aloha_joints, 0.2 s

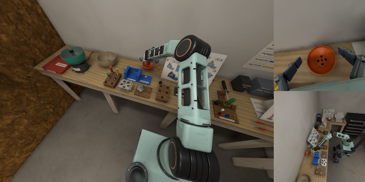R joints -8 60 28 77 -100 27 -87, 768 288 87, 71 11 -70, 14 -99 -2, 138. Torso joints 352. Base. Camera -12 157 677, 54 18 -82, 32 -95 0
[-0.147, 1.050, 0.495, 1.341, -1.738, 0.472, -1.518, 1.00, 0.352, 0.000, 0.000, 0.000]

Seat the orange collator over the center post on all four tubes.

[-0.187, 1.109, 0.521, 1.215, -1.521, 0.605, -1.673, 1.00, 0.352, 0.000, 0.000, 0.000]
